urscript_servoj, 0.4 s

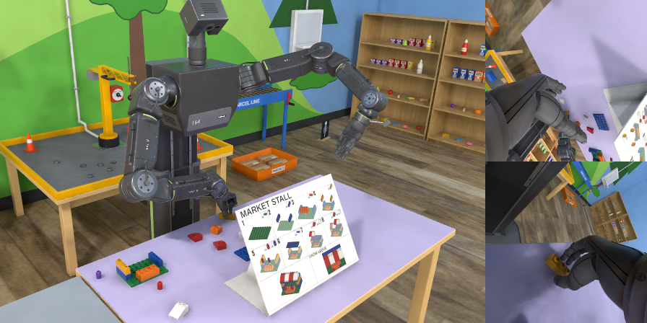R joints 32 33 -95 116 45 -44 -49, 194 32 20, 21 16 -97, -60 80 1, 29, tips 13 18 104, 20 61 106, 5 60 105, -8 34 56, -18 32 50. L joints 122 50 -146 79 141 -81 120, 496 311 301, 2 -80 -60, 53 -50 69, 81, tips 13 10 103, 18 -89 104, 3 -90 105, -11 -90 102, -24 -88 86. Torso joints 773. Base. Camera 1355 -1003 865, -67 64 -37, 68 73 3
servoj([0.5541, 0.5734, -1.6617, 2.0284, 0.7810, -0.7758, -0.8530]) # right
rq_move(162) # right
set_thumb([0.013, 0.018, 0.104]) # right
set_index([0.020, 0.061, 0.106]) # right
set_middle([0.005, 0.060, 0.105]) # right
set_ring([-0.008, 0.034, 0.056]) # right
set_little([-0.018, 0.032, 0.050]) # right
servoj([2.1327, 0.8783, -2.5438, 1.3872, 2.4628, -1.4087, 2.0984]) # left
rq_move(0) # left
set_thumb([0.013, 0.010, 0.103]) # left
set_index([0.018, -0.089, 0.104]) # left
set_middle([0.003, -0.090, 0.105]) # left
set_ring([-0.011, -0.090, 0.102]) # left
set_little([-0.024, -0.088, 0.086]) # left
set_torso([0.773])
set_base([0.000, 0.000, 0.0000])

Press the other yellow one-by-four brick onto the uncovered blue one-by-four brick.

rq_move(217) # right
set_thumb([0.013, 0.026, 0.103]) # right
set_index([0.020, 0.053, 0.105]) # right
set_middle([0.005, 0.054, 0.105]) # right
set_middle([0.003, -0.089, 0.105]) # left
